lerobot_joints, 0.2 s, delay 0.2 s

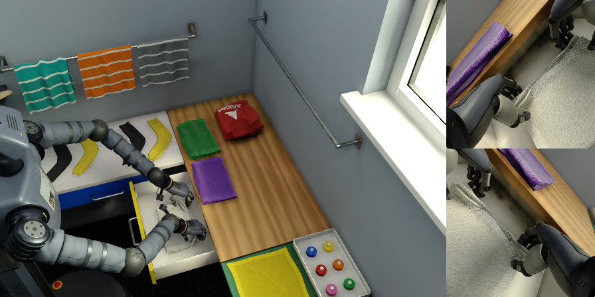R joints 54 13 -94 60 29 -41 63, 597 -29 712, -4 -1 -100, 97 24 -4, 39, tips 15 20 124, 21 74 126, 3 73 126, -13 72 122, -28 76 110. L joints 55 29 -96 68 33 -33 58, 596 156 712, -4 2 -100, -97 24 4, 39, tips 15 -20 125, 21 -74 126, 4 -75 126, -13 -73 122, -28 -77 110. Torso joints 750. Base. Camera 400 -1091 2397, 21 66 -73, 95 -31 -1
{"right_j1.pos": 54.3, "right_j2.pos": 12.7, "right_j3.pos": -94.2, "right_j4.pos": 59.6, "right_j5.pos": 29.1, "right_j6.pos": -41.1, "right_j7.pos": 62.5, "right_grip.pos": 40, "right_thumb_x.pos": 15.1, "right_thumb_y.pos": 19.9, "right_thumb_z.pos": 124.5, "right_index_x.pos": 20.9, "right_index_y.pos": 73.7, "right_index_z.pos": 125.8, "right_middle_x.pos": 2.9, "right_middle_y.pos": 73.4, "right_middle_z.pos": 125.7, "right_ring_x.pos": -13.2, "right_ring_y.pos": 71.8, "right_ring_z.pos": 122.3, "right_little_x.pos": -28.3, "right_little_y.pos": 75.7, "right_little_z.pos": 110.1, "left_j1.pos": 55.3, "left_j2.pos": 29.4, "left_j3.pos": -96.0, "left_j4.pos": 68.1, "left_j5.pos": 33.0, "left_j6.pos": -33.5, "left_j7.pos": 57.9, "left_grip.pos": 41, "left_thumb_x.pos": 15.1, "left_thumb_y.pos": -20.3, "left_thumb_z.pos": 124.7, "left_index_x.pos": 21.2, "left_index_y.pos": -74.1, "left_index_z.pos": 126.0, "left_middle_x.pos": 4.2, "left_middle_y.pos": -75.5, "left_middle_z.pos": 125.8, "left_ring_x.pos": -12.7, "left_ring_y.pos": -72.6, "left_ring_z.pos": 122.0, "left_little_x.pos": -28.0, "left_little_y.pos": -76.5, "left_little_z.pos": 109.9, "t1.pos": 750.2, "forward.pos": 0.0, "left.pos": 0.0, "turn_left.pos": 0.0}

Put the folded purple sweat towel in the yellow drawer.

{"right_j1.pos": 54.3, "right_j2.pos": 15.5, "right_j3.pos": -92.8, "right_j4.pos": 65.8, "right_j5.pos": 23.5, "right_j6.pos": -43.1, "right_j7.pos": 66.5, "right_grip.pos": 47, "right_thumb_x.pos": 15.0, "right_thumb_y.pos": 16.0, "right_thumb_z.pos": 124.0, "right_index_x.pos": 21.0, "right_index_y.pos": 77.4, "right_index_z.pos": 125.2, "right_middle_x.pos": 4.1, "right_middle_y.pos": 76.7, "right_middle_z.pos": 125.1, "right_ring_x.pos": -12.7, "right_ring_y.pos": 77.7, "right_ring_z.pos": 121.3, "right_little_x.pos": -27.5, "right_little_y.pos": 78.8, "right_little_z.pos": 109.4, "left_j1.pos": 54.5, "left_j2.pos": 32.4, "left_j3.pos": -93.2, "left_j4.pos": 73.7, "left_j5.pos": 26.6, "left_j6.pos": -34.8, "left_j7.pos": 61.9, "left_grip.pos": 47, "left_thumb_x.pos": 15.2, "left_thumb_y.pos": -15.9, "left_thumb_z.pos": 124.6, "left_index_x.pos": 21.0, "left_index_y.pos": -76.9, "left_index_z.pos": 125.6, "left_middle_x.pos": 4.3, "left_middle_y.pos": -77.5, "left_middle_z.pos": 126.0, "left_ring_x.pos": -12.0, "left_ring_y.pos": -77.8, "left_ring_z.pos": 121.5, "left_little_x.pos": -27.5, "left_little_y.pos": -78.9, "left_little_z.pos": 109.5, "t1.pos": 750.2, "forward.pos": -0.2, "left.pos": 0.0, "turn_left.pos": 0.0}
